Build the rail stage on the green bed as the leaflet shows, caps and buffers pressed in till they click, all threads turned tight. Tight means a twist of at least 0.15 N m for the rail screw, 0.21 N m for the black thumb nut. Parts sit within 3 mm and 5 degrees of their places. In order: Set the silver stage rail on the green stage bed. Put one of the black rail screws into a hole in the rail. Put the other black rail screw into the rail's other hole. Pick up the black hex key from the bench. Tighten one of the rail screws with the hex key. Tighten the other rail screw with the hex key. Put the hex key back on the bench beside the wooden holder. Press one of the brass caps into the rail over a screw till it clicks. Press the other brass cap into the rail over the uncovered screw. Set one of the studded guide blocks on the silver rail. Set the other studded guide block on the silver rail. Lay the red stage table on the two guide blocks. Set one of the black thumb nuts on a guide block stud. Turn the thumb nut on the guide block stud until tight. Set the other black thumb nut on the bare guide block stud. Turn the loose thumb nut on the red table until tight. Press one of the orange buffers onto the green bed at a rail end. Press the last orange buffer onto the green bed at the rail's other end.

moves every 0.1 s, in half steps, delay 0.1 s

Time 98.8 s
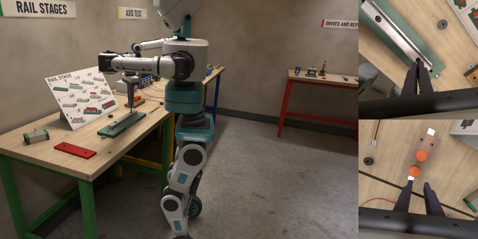C522 R430615684500600500401500510028e501537708 L435619598500600500436500577006e425546523

L500500500500392500500
L500500500500392500500
L500502500500394500500
L500500500500394500500e500500500
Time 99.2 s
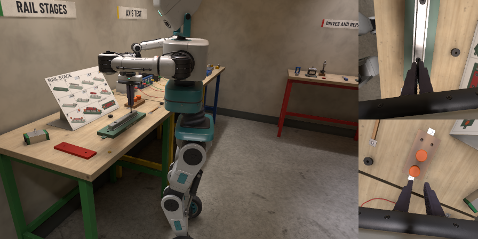C522 R430615684500600500401500510028e501536708 L434619598500600500400500505006e425546523

L500500500500394500500
L500500500500394500500
L500500500500394500500e500500500
L500500500500394500500
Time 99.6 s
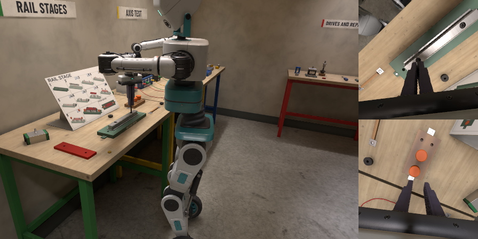C522 R430615684500600500401500510028e501536708 L435619598500600500427500431006e425547523

L500500500500392500500
L500500500500392500500e500502500
L500500500500394500500
L500500500502394499500
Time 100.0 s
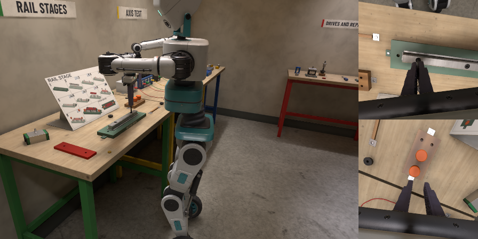C522 R430615684500600500401500510028e501536708 L434619598500600500501500400006e426547523

L500500500502400499500e500502500
L500500500500438500500
hold
hold
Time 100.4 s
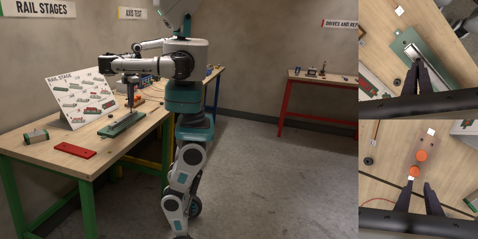C522 R430615684500600500401500510028e501536708 L434619598500600500563500422006e425548523

L500498500500500500500
hold
L500500500
hold
L500504500
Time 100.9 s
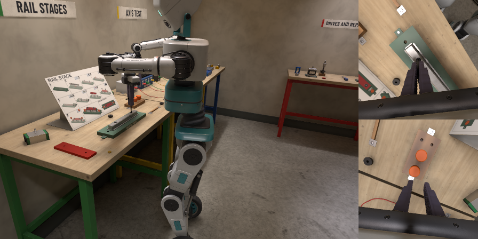C522 R430615684500600500401500510028e501536708 L434619598500600500563500423006e425548523

L500510500
L500514500500506500500
L500510500500544500500
L500502500500586500500
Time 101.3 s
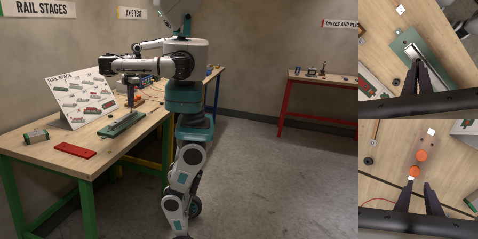C522 R430615684500600500401500510028e501536708 L434621598500600500562500422006e426549523

L500504500500604500500
L500504500500608500500e499490498
L500502500500608500500
L500502500500606500500
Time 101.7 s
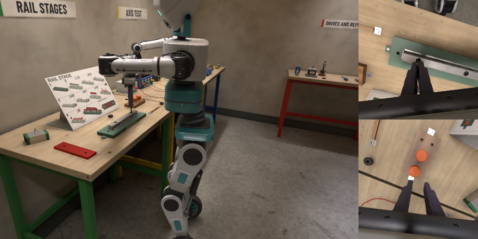C522 R430615684500600500401500510028e501536708 L434621598500600500494500400006e426548523

L500502500500606500500
L500502500500608500500
L500502500500608500500e500496500
L500502500500606500500
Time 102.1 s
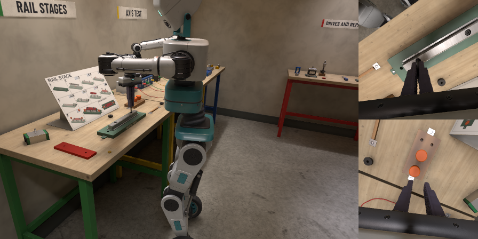C522 R430615684500600500401500510028e501536708 L434621598500600500424500436006e426548523

L500502500500606500500
L500504500500606500500e500498500
L500504500500608500500
L500504500500608500500
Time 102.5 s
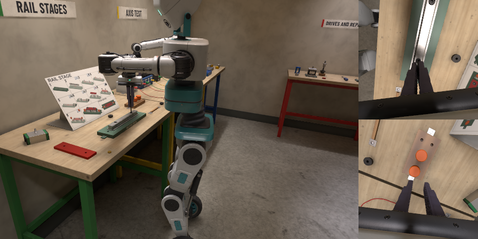C522 R430615684500600500401500510028e501536708 L434621598500600500401500511006e425547523

L500502500500606500500
L500502500500606500500e500494504
L500502500500606500500
L500502500500606500500
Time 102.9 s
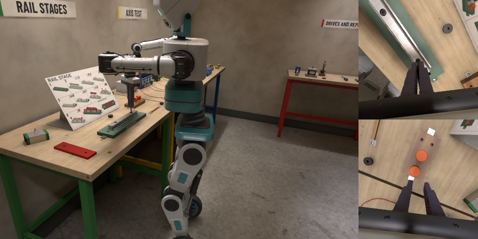C522 R430615684500600500401500510028e501537708 L434621598500600500440500580006e425546524

L500502500500608500500e500494500
L500502500500608500500
L500502500500606500500
L500502500500606500500
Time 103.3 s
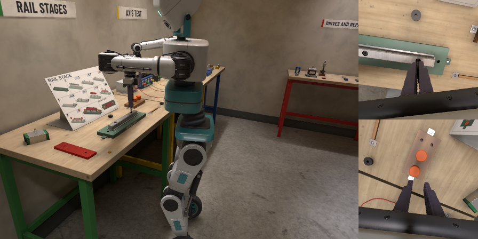C522 R430615684500600500401500510028e501537708 L434621598500600500518500598006e425545524

L500504500500608500500e500498500
L500504500500608500500
L500504500500606500500
L500502500500598500500
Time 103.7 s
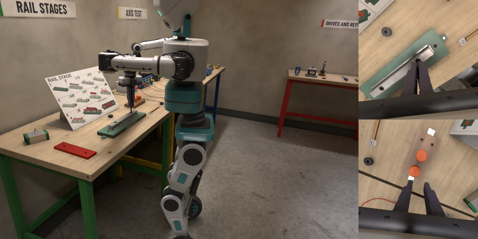C522 R430615684500600500401500510028e501537708 L434621598499600500584501554006e426545524

L500494500499562498500
L500488500499514498500
L500488500500458500500e499488498
L500494500501414502500e500490500
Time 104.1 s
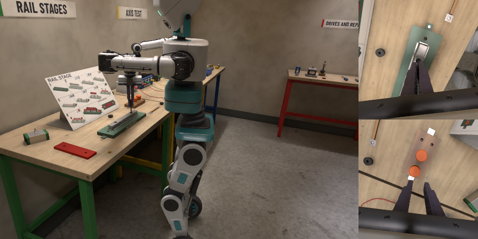C522 R430615684500600500401500510028e501537708 L434620598500600500599500512006e425545524

L500500500500396500500
L500500500500394500500
L500500500500394500500e499498498
L500500500500394500500
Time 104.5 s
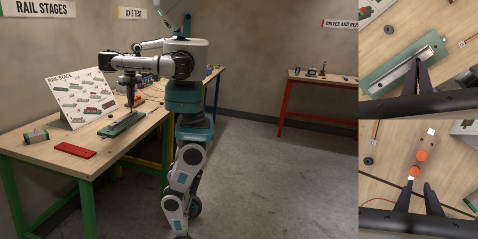C522 R430615684500600500401500510028e501536708 L434619598500600500566500575006e425545523

L500500500500394500500
L500500500500394500500e498498501
L500500500500394500500
L500500500500394500500
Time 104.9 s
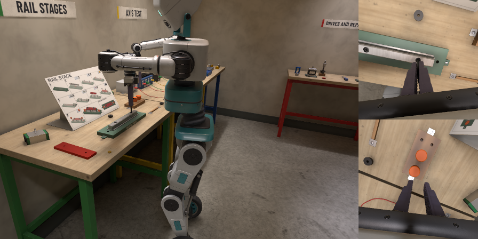C522 R430615684500600500401500510028e501536708 L434619598500600500491500600006e425544523

L500500500500394500500
L500500500500394500500e500496504
L500500500500392500500
L500500500500392500500
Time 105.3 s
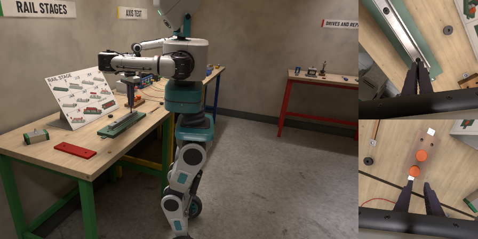C522 R430615684500600500401500510028e501536708 L434619598500600500422500562006e425544523

L500500500500394500500
L500500500500394500500e500496504
L500500500500394500500
L500498500500394500500
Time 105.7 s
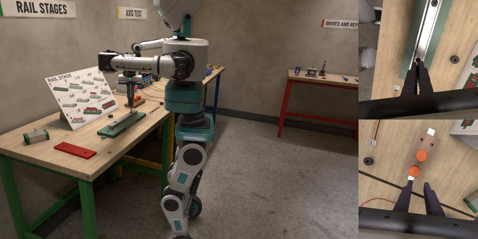C522 R430615684500600500401500510028e501537708 L434619598500600500400500496006e425544523

L500500500500392500500
L500500500500392500500e499496498
L500500500502394499500
L500500500502394499500
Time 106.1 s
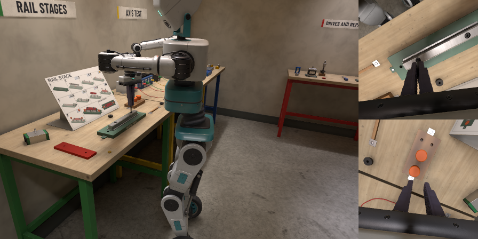C522 R430615684500600500401500510028e501536708 L434620598500600500435499424006e425544524

L500500500500394500500
L500500500500394500500e500500500
L501500502500394500500
L500500500500400500500
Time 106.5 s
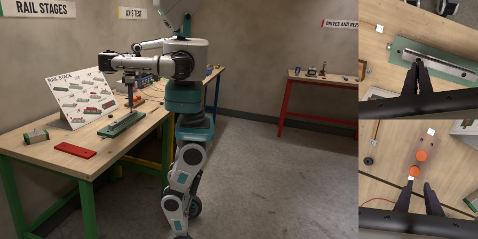C522 R430615684500600500401500510028e501536708 L434619598500600500520500402006e425545523

L500500500500438500500e499494498
hold
L500498500500498500500
hold
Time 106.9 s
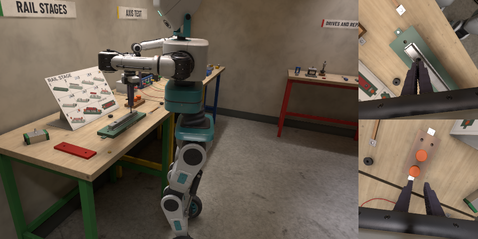C522 R430615684500600500401500510028e501537708 L434619598500600500563500422006e425544524

L500500500
L500502500
L500504500
L500510500
L500512500500506500500
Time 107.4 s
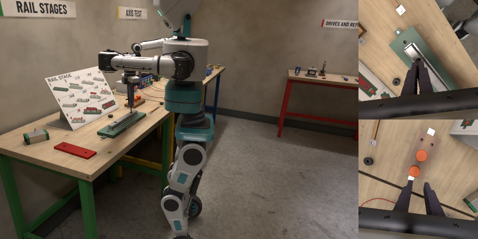C522 R430615684500600500401500510028e501537708 L434620598500600500563500422006e425544524

L500508500500544500500
L500504500500584500500
L500502500500602500500
L500502500500606500500e500498500
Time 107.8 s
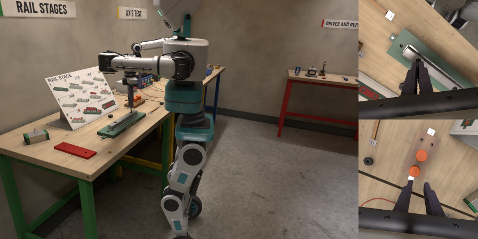C522 R430615684500600500401500510028e501537708 L434621598500600500535500406006e425546524

L500502500500606500500
L500502500500606500500
L500502500500606500500e500500500
L500502500500606500500
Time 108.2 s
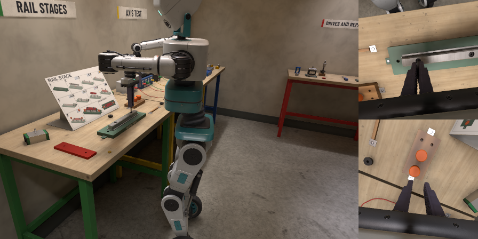C522 R430615684500600500401500510028e501536708 L434621598500600500456500410006e425546523

L500502500500606500500
L500502500500606500500e500498500
L500502500500606500500
L500502500500606500500
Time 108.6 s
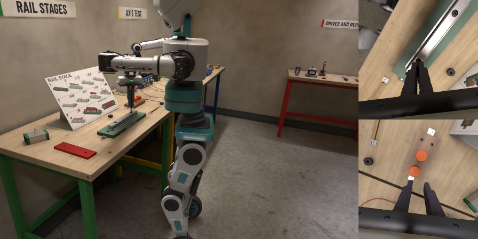C522 R430615684500600500401500510028e501536708 L434621598500600500405500470006e425545523

L500502500500604500500e499494503
L500502500500604500500
L500502500500606500500
L500502500500606500500
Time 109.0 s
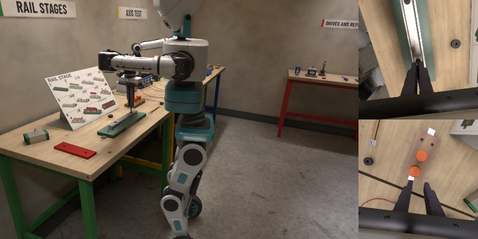C522 R430615684500600500401500510028e501537708 L434621598500600500412500548006e425545524

L500502500500606500500e500496500
L500502500500606500500
L500502500500606500500
L500502500500606500500
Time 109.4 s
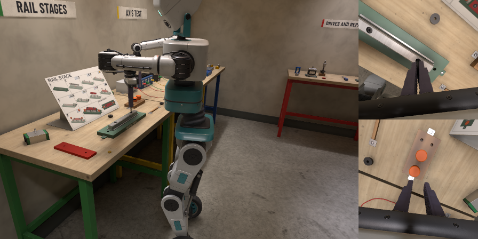C522 R430615684500600500401500510028e501536708 L434621598500600500474500597006e425544524

L500502500500606500500e499496498
L500502500500606500500
L500502500500606500500
L500502500500598500500
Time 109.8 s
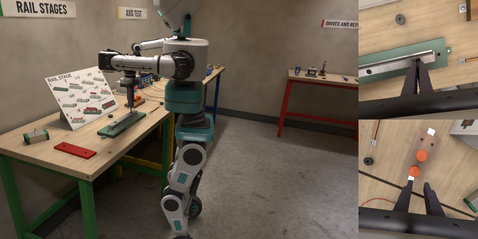C522 R430615684500600500401500510028e501537708 L434621598500600500552500585006e425544524

L500502500500560500500
L500502500500522500500
hold
hold
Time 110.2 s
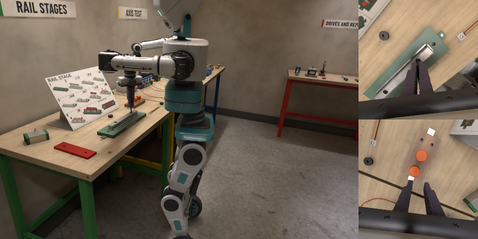C522 R430615684500600500401500510028e501537708 L434621598500600500585500553006e425545524

L500502500500494500500
L501502502500484500500
L501502502500480500500e500496500
L500498500502480499500
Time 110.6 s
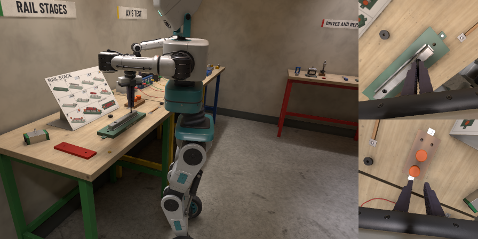C522 R430615684500600500401500510028e501537708 L434621598500600500582501557006e426545524

L500478500502486499500
L499456498500494500500
L496458484500494500500
L489474470500484500500
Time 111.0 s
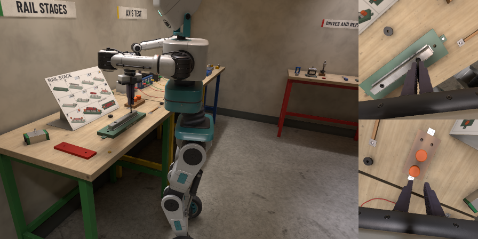C522 R430615684500600500401500510028e501536708 L434617598500600500576500565006e425542523

L488488472500456500500
L492494482499428498500e499492483
L494496485497416499500e500490489
L493496483498414501500e500488485
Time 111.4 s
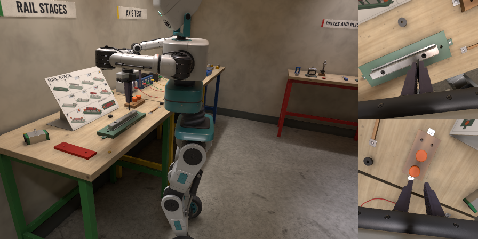C522 R430615684500600500401500510028e501536708 L432613592500600501551499586006e425540517

L492498482500414500500
L494498481500414500500
L494496481500414500500
L491494480500414500500e500492480
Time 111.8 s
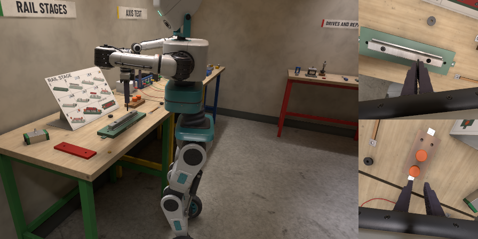C522 R430615684500600500401500510028e501537708 L431612589500600500496500600006e425538513

L491494478500414500500e501486478
L490496476500414500500
L492498475499414498500
L491496473497412499500
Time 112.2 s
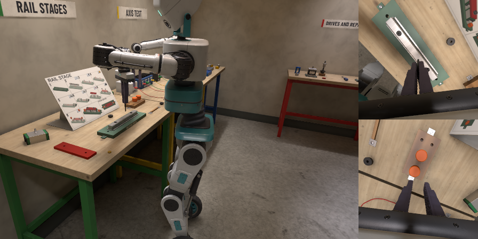C522 R430615684500600500401500510028e501537708 L429611583500600500430499571006e425536508

L491496473498412501500
L489496474500414500500e504486474
L489496474500414500500
L489494474500414500500
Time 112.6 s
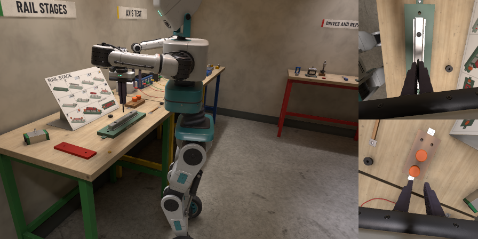C522 R430615684500600500401500510028e501537708 L427611578500600500401500512006e426535503

L492496475500414500500
L492496477500414500500
L492496477500414500500e506488478
L491496480500412500500e506486482
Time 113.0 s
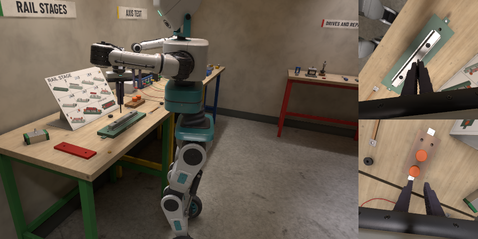C522 R430615684500600500401500510028e501537708 L425609572500600500414500449006e427534497

L492496482500412500500e506490482
L494498481499414498500e505494485
L492498482499414498500e505494485
L493498483500414500500e505492487
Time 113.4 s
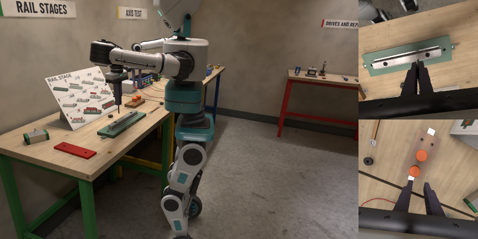C522 R430615684500600500401500510028e501536708 L423609568500600500464500407006e428532493

L494498485500418500500e505492487
L493500483500426500500
L491506478500456500500
L491514473500486500500
